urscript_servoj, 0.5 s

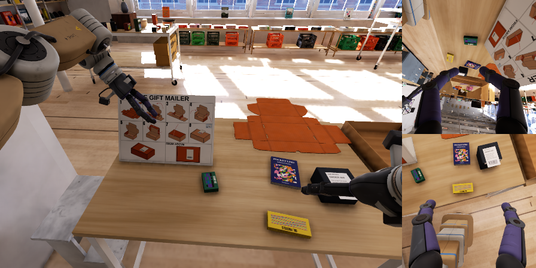R joints 146 11 -124 129 -53 3 -68, 394 -153 313, 50 0 -87, 0 -100 0, 126, tips 0 -74 146, 0 74 147. L joints 110 29 -136 29 -68 76 -46, 531 359 307, 15 -59 -80, 87 47 -18, 40, tips 0 28 146, 0 -28 147. Torso joints 589. Base. Head 21 37. Camera 98 32 632, 74 28 -61, 36 -93 0
servoj([2.5405, 0.1991, -2.1575, 2.2590, -0.9298, 0.0493, -1.1927]) # right
rq_move(0) # right
set_thumb([0.000, -0.074, 0.146]) # right
set_index([0.000, 0.074, 0.147]) # right
servoj([1.9190, 0.5029, -2.3797, 0.5028, -1.1854, 1.3276, -0.8114]) # left
rq_move(175) # left
set_thumb([0.000, 0.028, 0.146]) # left
set_index([0.000, -0.028, 0.147]) # left
set_torso([0.589])
set_base([0.000, 0.000, 0.0000])
set_head([0.3636, 0.6474])

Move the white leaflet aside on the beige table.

servoj([2.5439, 0.2004, -2.1559, 2.2649, -0.9308, 0.0492, -1.1888]) # right
servoj([1.9225, 0.5049, -2.3737, 0.5065, -1.1959, 1.3218, -0.8194]) # left
rq_move(174) # left
set_thumb([0.000, 0.029, 0.147]) # left
set_base([0.092, 0.115, -0.1076])
